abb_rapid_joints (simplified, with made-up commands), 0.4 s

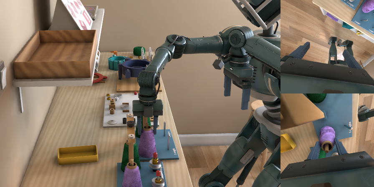R joints 97 -7 -109 51 -73 79 -23, 541 56 106, 1 0 -100, -98 20 -1, 47. L joints 127 71 -93 125 -61 109 -122, 307 286 301, 0 0 -100, 0 -100 0, 110. Torso joints 338. Base. Camera 962 1451 830, -25 -90 -36, -96 27 0
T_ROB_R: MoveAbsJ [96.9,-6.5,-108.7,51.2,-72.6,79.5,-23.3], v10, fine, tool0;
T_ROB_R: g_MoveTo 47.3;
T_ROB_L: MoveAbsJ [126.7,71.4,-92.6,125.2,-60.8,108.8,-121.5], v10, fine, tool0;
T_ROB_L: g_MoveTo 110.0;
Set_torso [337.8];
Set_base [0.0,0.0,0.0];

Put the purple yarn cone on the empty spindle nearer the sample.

T_ROB_R: g_MoveTo 58.3;
Set_base [-0.1,0.3,0.0];
